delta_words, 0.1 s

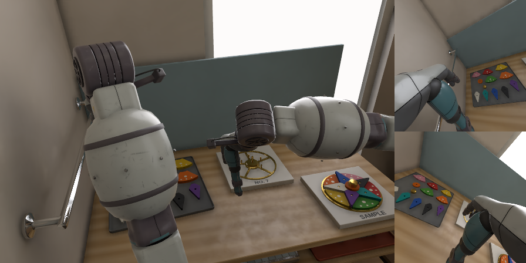R 72 531 667, 0 100 0, -15 0 99, 85, tips 21 -14 152, 22 129 153, 8 54 93. L -212 363 582, 0 100 0, 56 0 -83, 119, tips 21 14 152, 30 -130 154, 6 -130 154. Base. Camera 723, -3 50 87, 100 5 0

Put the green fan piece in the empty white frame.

R right 0 open 1t500500500i501500500m500500500 L right 0 tipaway 0t500500500 B503466533
